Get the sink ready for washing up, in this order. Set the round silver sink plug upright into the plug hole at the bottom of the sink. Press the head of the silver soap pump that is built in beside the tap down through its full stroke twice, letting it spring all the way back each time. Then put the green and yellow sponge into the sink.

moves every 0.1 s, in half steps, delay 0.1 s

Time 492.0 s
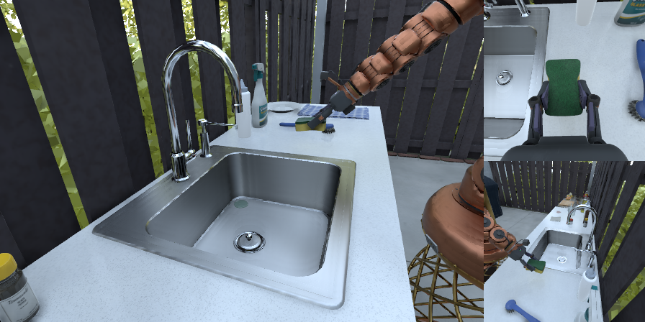C524 R556564468433569526537501593048e639478436

R407492469500512494500
R406498467500514497500e411502485
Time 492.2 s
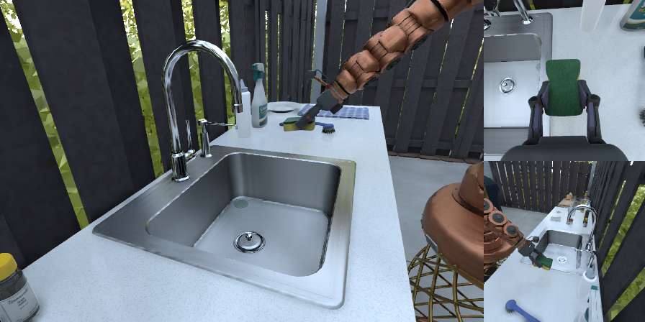C524 R546562465435571528541501591048e628476434

R404506463501514499500e422522500
R407520457501514499500e428542511
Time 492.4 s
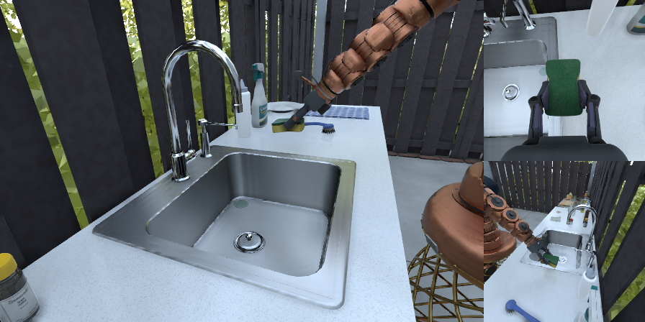C524 R536562462438572531545501589048e617474431

R413538450501514501500e429564517
R420552448503514503500e429578514
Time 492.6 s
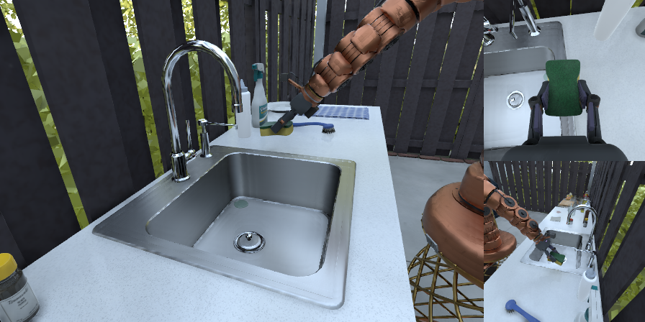C524 R526564457440573533549500587048e608478431

R430566449504514504500
R442580448506512505500
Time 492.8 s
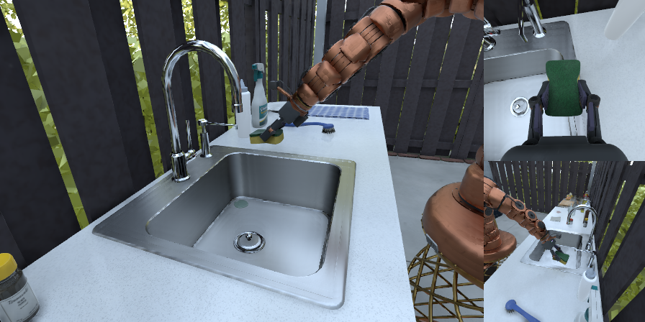C524 R517569452441572536553500585048e601485432

R454586449505510507500
R462592450505510507500e427584480
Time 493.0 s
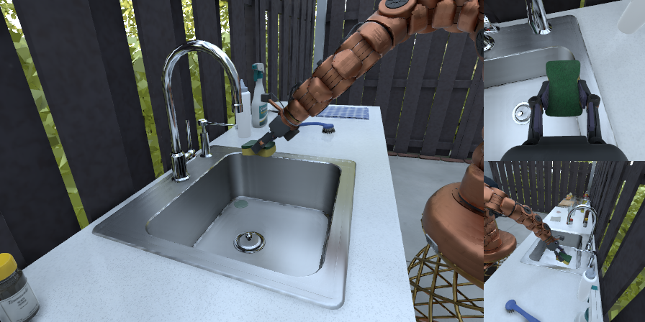C524 R511577447442571540556500583048e593494433

R466596451505508507500e414570464
R467598452505508507500e409568454
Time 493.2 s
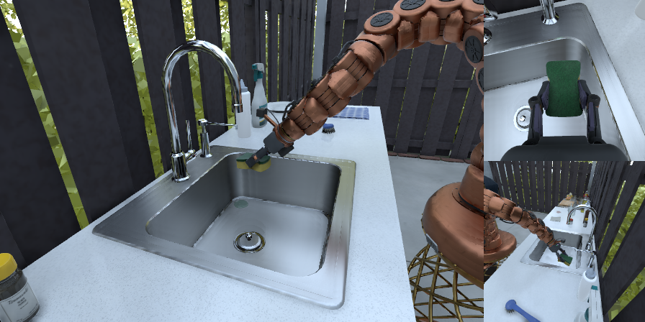C524 R507587442442569543559500581048e586503431

R471600461506508505500e416572452
R477602469e422574458
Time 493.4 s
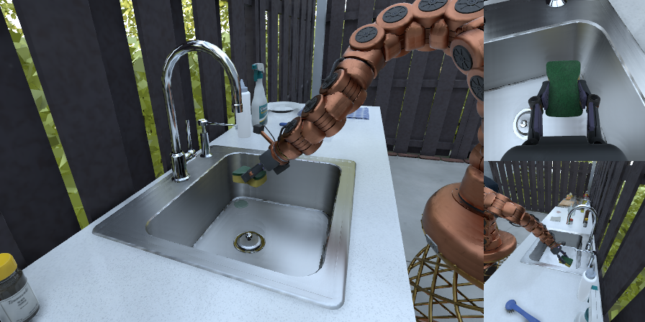C524 R503597436441567545561500579048e576510426

R483602480501504501500e428572463
R490592491
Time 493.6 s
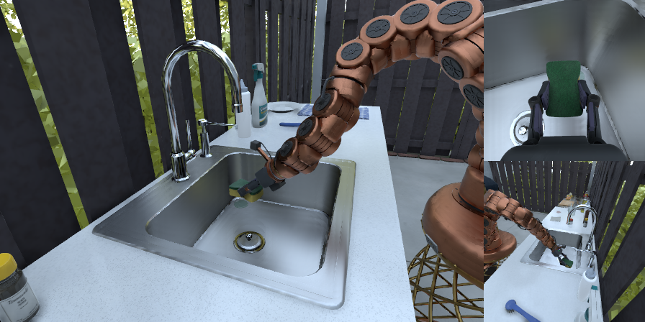C524 R500607433441565548563500578048e568518422

R496574496501502501500
R500550500
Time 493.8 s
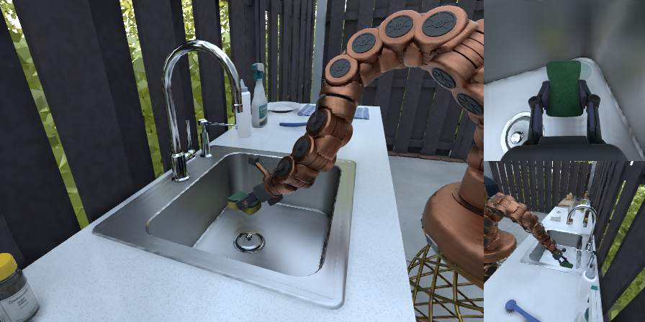C524 R499617432441565548563500577048e562525419

R503534500
R501516501
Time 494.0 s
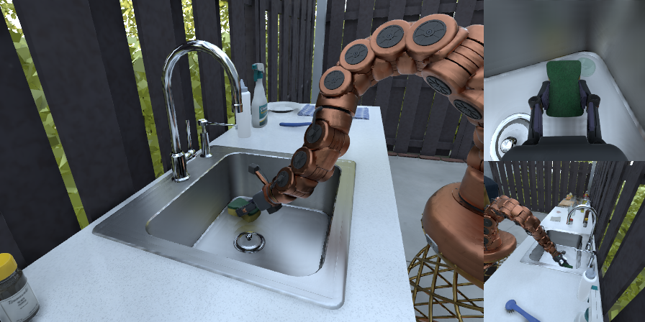C524 R498623432441564549564500577048e560530418

R501506501
Re468480469
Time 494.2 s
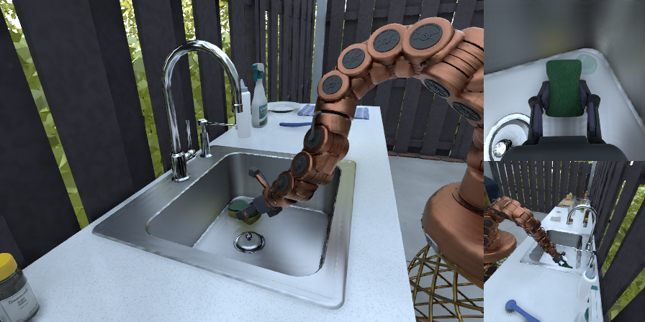C524 R499625432441564549564500577048e559532418

hold
hold
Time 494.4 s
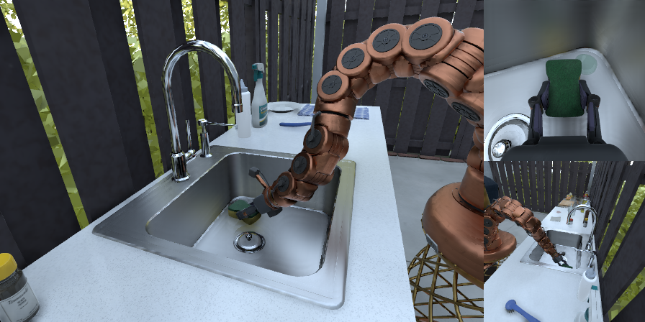C524 R499625432441564549564500577048e557530416

hold
R500502500
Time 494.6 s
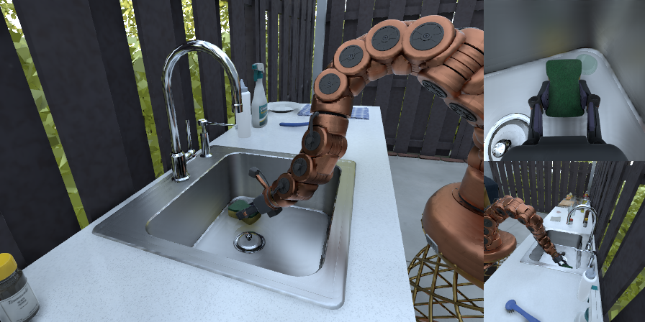C524 R499625432441564549564500577048e555529414

R500502500500500500527
hold
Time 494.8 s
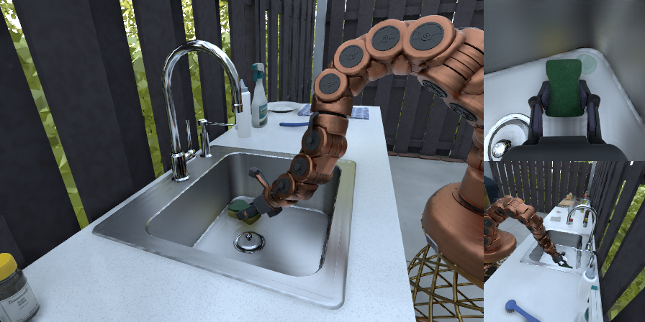C524 R499625432441564549564500577048e555529414

hold
hold
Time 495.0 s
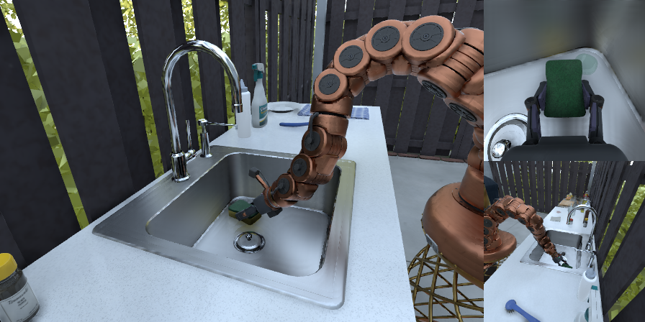C524 R499625432441564549564500577059e555529414

hold
hold
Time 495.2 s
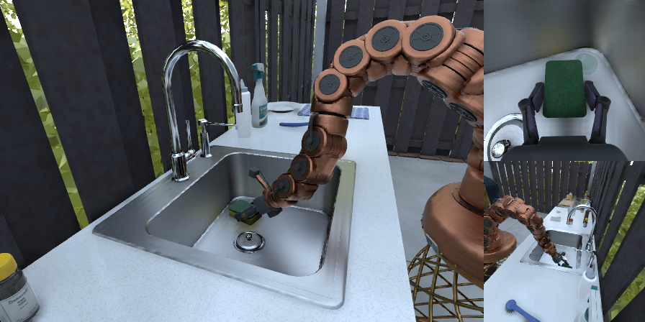C524 R499625432441564549564500577073e555529414

R501498499499500499507
R501488499
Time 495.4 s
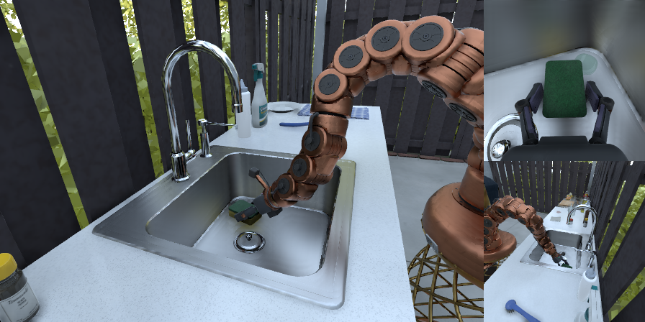C524 R499625432441564549564500577075e555529414

R504476498500500500500
R508454494
